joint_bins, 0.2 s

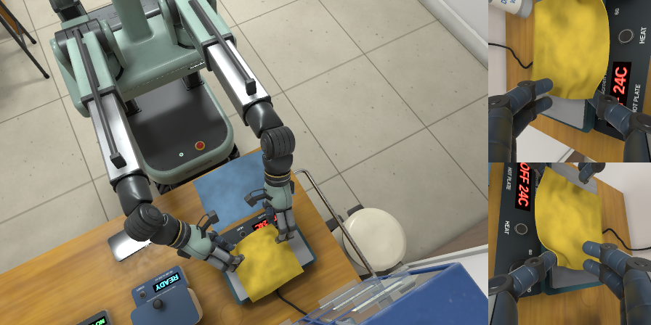R joints 2 101 235 36 -71 -16, 810 -61 880, 48 54 -69, 82 0 57, 30, tips 0 -25 146, 12 22 147, -12 23 146. L joints -4 103 222 13 -68 -1, 809 64 876, 56 -26 -79, -82 -1 -57, 39, tips 0 29 146, 12 -27 147, -12 -27 147. Torso joints 413. Camera 921 -82 1720, -34 17 -92, 47 88 -1

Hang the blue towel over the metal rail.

131 132 119 129 123 128 61 128 129 128 128 128 128 128 127 128 130 132 117 129 122 123 84 128 128 128 128 128 128 128 128 128 128
